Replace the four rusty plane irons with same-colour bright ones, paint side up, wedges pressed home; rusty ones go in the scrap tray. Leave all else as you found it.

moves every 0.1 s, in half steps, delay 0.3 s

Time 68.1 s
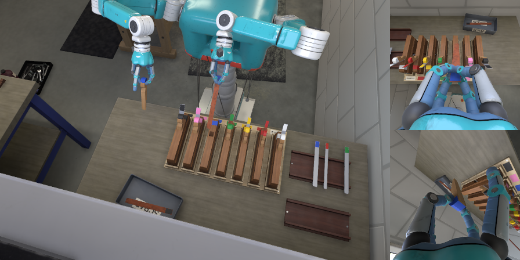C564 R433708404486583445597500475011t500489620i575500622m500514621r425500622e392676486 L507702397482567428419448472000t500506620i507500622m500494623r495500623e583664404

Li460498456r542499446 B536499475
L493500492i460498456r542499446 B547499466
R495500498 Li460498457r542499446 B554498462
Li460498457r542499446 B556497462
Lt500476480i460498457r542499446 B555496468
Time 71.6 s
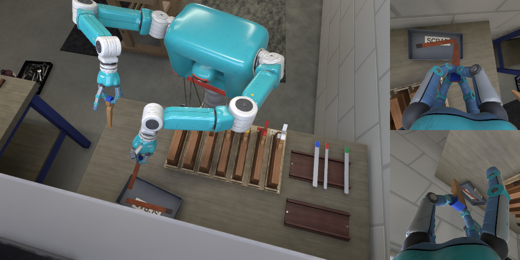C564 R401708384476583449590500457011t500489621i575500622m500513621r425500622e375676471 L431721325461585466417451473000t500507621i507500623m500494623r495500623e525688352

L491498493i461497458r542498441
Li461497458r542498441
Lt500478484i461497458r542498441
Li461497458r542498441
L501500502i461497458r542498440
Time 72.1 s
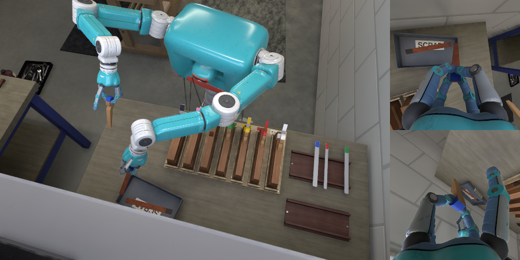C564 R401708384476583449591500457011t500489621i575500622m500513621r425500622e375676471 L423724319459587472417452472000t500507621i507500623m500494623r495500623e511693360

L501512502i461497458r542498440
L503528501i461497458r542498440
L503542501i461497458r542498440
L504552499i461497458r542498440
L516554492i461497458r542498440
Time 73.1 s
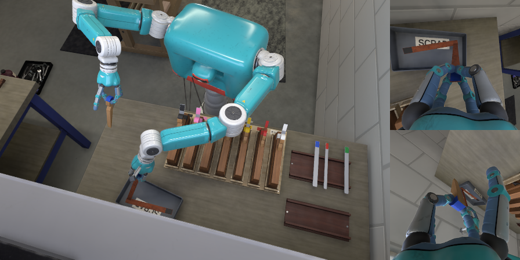C564 R401708384476583449591500457011t500489621i575500622m500513621r425500622e375676471 L428741316459587472418451471000t500507621i507500623m500494623r495500623e518701354

L546548464i461496458r542498440
L534548466i461496459r542498440
L524550468t500480485i462496459r542498439
L521550469i462496460r542498439
L519550470i462496460r542498439
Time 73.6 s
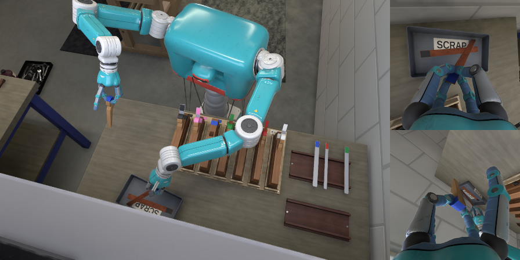C564 R401708384476583449591500457011t500489621i575500622m500513621r425500622e375676471 L442755304458586472418451471000t500507621i506500622m500495623r495500623e533709344

L519550470i462496460r542498439
L519550470i462496460r542498439
L517546470i462496460r542498438
L513534476i462496460r542498438
L510524486i462496460r542498438
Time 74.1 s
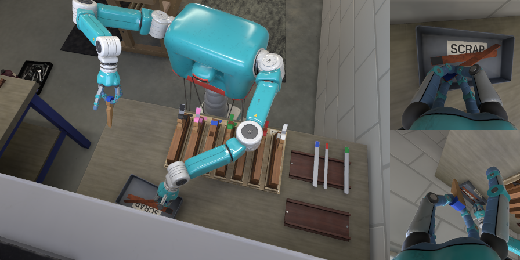C564 R401708384476583449591500457011t500489621i575500622m500513621r425500622e375676471 L446768297458587472418451471000t500507621i506500622m500495622r495500623e534715344

L506510493t500480486i462496461r542498439
L504502499499500498500i462496461r542498438
Li462496461r542498438
Li462496461r542498438
L501498502t500486491i472498477m499532469r536498462
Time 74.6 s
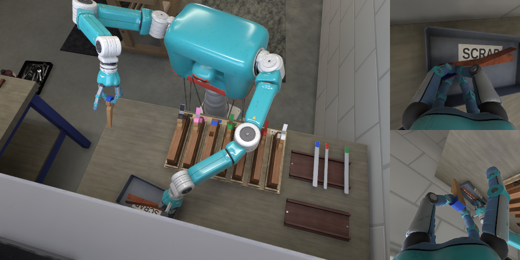C564 R401708384476583449591500457011t500489621i575500622m500513621r425500622e375676471 L449775292458586472418451471000t500507621i506500622m500495623r495500623e533721345

Lt500497498i492499496m500509495r511499494
Lt500501500i501500500m500499500r499500500
Lt500502500i502500500m500498500r498500500
Lt500503500i503500499m500498499r498500499
Lt500505500i506500499m500495499r495500499
Lt500516501i515500500m500485499r484500499
Lt500516501i516500500m500484499r481500499
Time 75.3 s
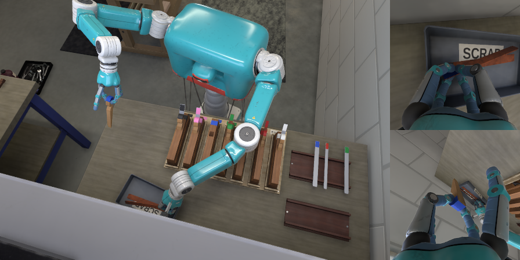C564 R401708384476583449591500457011t500489621i575500622m500513621r425500622e375676471 L449776292459587472418451471005t500509621i509500623m500491624r492500624e532721345

L501492502t500509501i510500501m500489500r488500500
L503482503t500501501m500496501r496500501
L508468505m500499501
L512450508
L515434512
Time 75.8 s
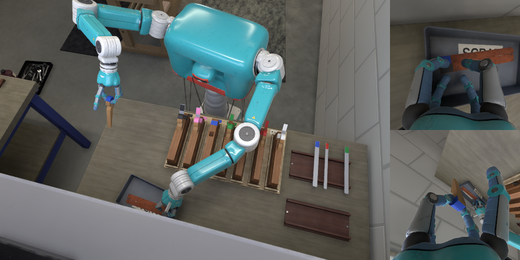C564 R401708384476583449591500457011t500489621i575500622m500513621r425500622e375676471 L449775292459587472418451471034t500525623i523500623m500477622r476500623e532721345

L517420513
L517412513
L518404515
L518400515
L520398514
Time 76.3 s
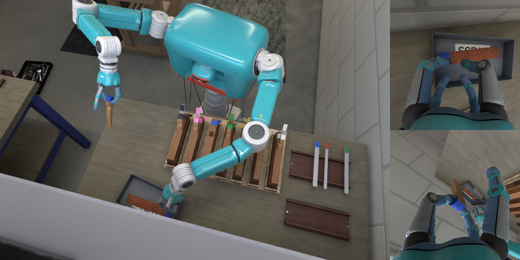C564 R401708384476583449591500457011t500489621i575500622m500513621r425500622e375676471 L452759294459587472418451471033t500523623i524500623m500476623r477500624e539713342

L520400514
L517408513
L515420512
L510442509
L507464506
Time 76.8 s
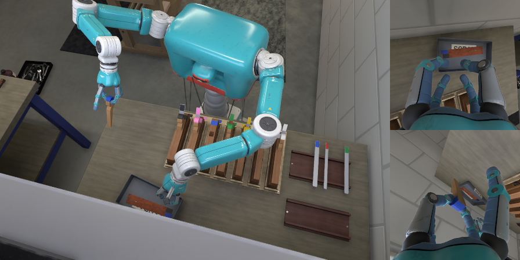C564 R401708384476583449591500457011t500489621i575500622m500513621r425500622e375676471 L457733297459587472418451471033t500523623i524500623m500476623r477500623e545700342

hold
L503494501
hold
hold
B499500502
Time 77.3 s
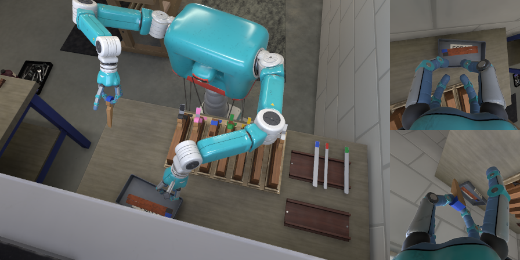C564 R401708384476583449591500457011t500489621i575500622m500513621r425500622e375676471 L459723299459587472418452471033t500523623i524500623m500476623r477500623e546693342

B496500509
B490500522
B483500537
R506494504 L506494504 B477501549
B472502560
R502498499 L503498501 B469503573
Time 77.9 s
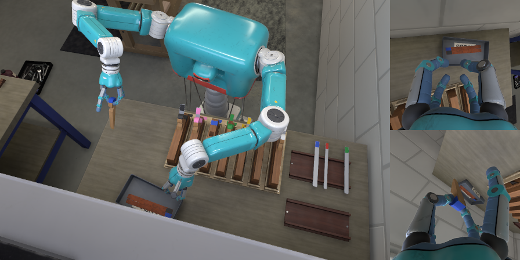C564 R406708382479583448593500463011t500489621i575500622m500513621r425500622e376676468 L470723300461587470419452466033t500523623i524500623m500476623r477500623e554693349

B467504584
R502498499 L503498501 B465505593
L503498501 B465506599
B467508597
B470510592
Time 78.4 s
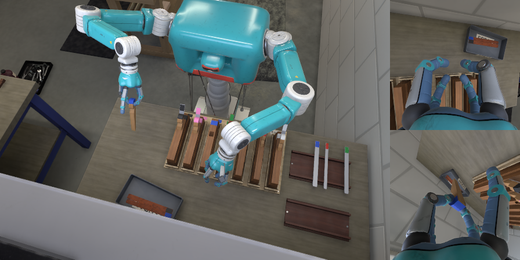C564 R426707380489583445598500479011t500489621i575500622m500513621r425500622e380676460 L503723310466587463426451453033t500523623i524500623m500476623r477500623e574693369

B474512582
B479514572
B486516558
L497498497 B493517545
R499498498
